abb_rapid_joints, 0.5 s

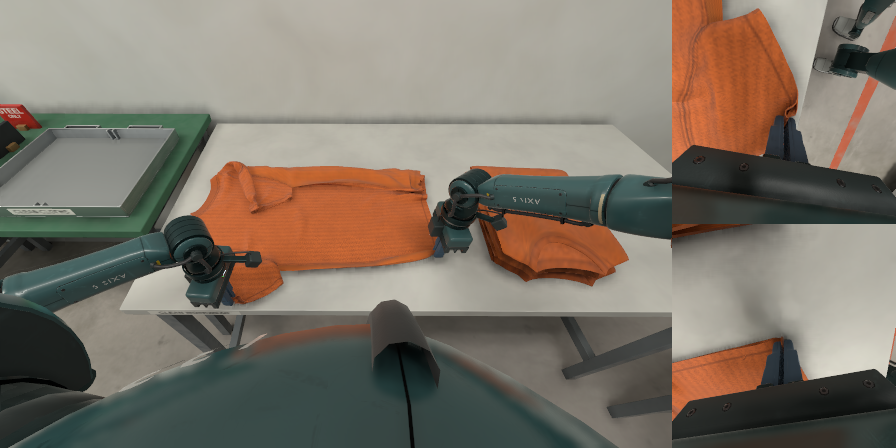R joints 82 23 -118 68 -85 58 -55, 530 -167 814, 0 1 -100, -98 -18 0, 3. L joints 15 60 -43 117 -127 83 -39, 324 290 815, -1 -1 -100, -100 -10 1, 4. Torso joints 456. Base. Head 10 50. Camera 104 13 1379, 63 11 -77, 17 -98 0
T_ROB_R: MoveAbsJ [81.8,23.5,-118.3,68.3,-84.9,57.6,-55.1], vmax, fine, tool0;
T_ROB_R: g_MoveTo 2.6;
T_ROB_L: MoveAbsJ [14.7,59.8,-43.5,117.2,-127.2,82.9,-39.4], vmax, fine, tool0;
T_ROB_L: g_MoveTo 3.8;
Set_torso [455.7];
Set_base [0.0,0.0,0.0];
Set_head [10.1,50.0];

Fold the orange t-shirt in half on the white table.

T_ROB_R: MoveAbsJ [82.4,22.2,-117.0,65.1,-82.1,61.4,-58.0], vmax, fine, tool0;
T_ROB_R: g_MoveTo 3.0;
T_ROB_L: MoveAbsJ [18.0,61.2,-41.5,120.1,-123.3,87.2,-38.7], vmax, fine, tool0;
T_ROB_L: g_MoveTo 3.0;
Set_base [0.1,0.0,0.0];
